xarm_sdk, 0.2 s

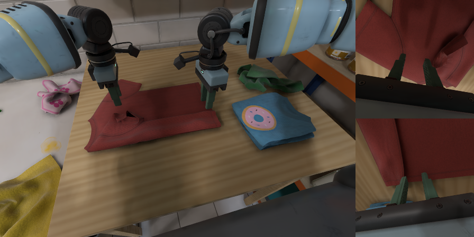R 527 -194 879, -12 0 -99, 99 1 -12, 31. L 614 81 879, -10 1 -100, -100 -1 10, 39. Base. Head -14 52. Camera 210 -18 1232, 60 -15 -78, -25 -97 0
right.set_servo_cartesian([527.5, -193.7, 878.7, -173.4, 0.1, 90.8])
right.set_gripper_position(236)
left.set_servo_cartesian([613.6, 80.6, 879.3, 174.4, 0.5, -89.6])
left.set_gripper_position(301)
base.move(0.0, 0.0, 0.0)
head.move(-14.2, 51.6)

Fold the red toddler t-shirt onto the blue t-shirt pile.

right.set_servo_cartesian([536.6, -193.7, 888.6, -175.7, 0.2, 90.8])
left.set_servo_cartesian([620.8, 80.0, 889.7, 176.5, 0.5, -89.6])
base.move(-0.2, 0.0, 0.0)
